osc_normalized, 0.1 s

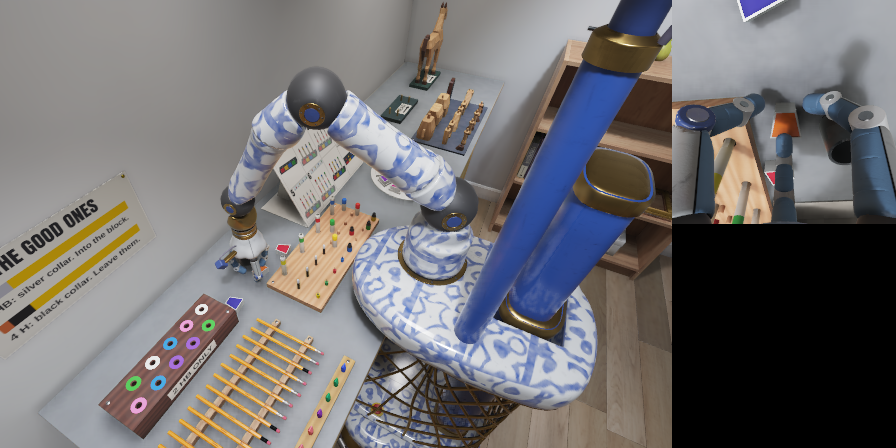R 484 157 39, 0 1 -100, 83 -56 0, 43, tips 0 -28 147, 25 14 147, -27 16 148. Base. Camera 10 593 822, 33 -63 -70, -88 -47 2

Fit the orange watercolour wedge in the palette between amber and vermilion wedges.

[0.003, -0.029, 0.002, -0.003, 0.001, 0.007, 0.41, 0.000, 0.000, 0.000, 0.000, 0.000, 0.000, 0.011, -0.008, -0.004, 0.000, 0.000, 0.000]
